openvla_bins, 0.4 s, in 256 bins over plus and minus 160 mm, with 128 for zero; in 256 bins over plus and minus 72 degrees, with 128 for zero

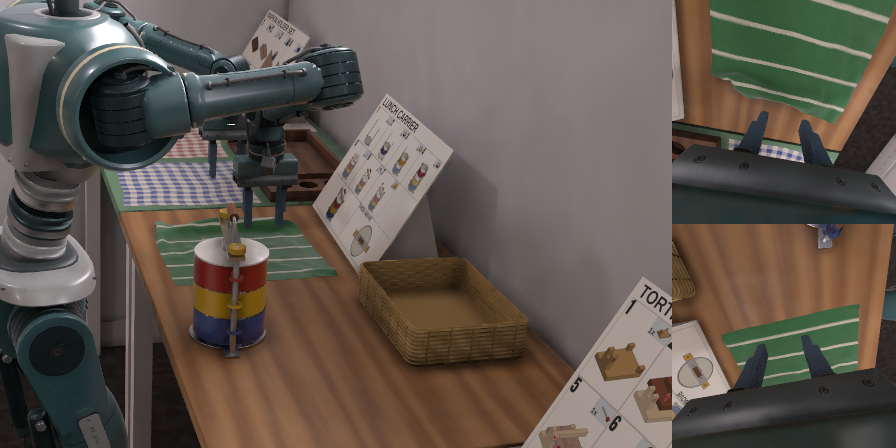R -133 -7 1959, -6 93 36, -95 6 -32, 48. L -226 -108 2187, -8 93 36, -95 4 -31, 44. Base. Camera 1668, 8 -93 -35

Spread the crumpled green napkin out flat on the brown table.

122 170 155 128 129 130 231 128 128 128 128 128 128 102 128 128 128
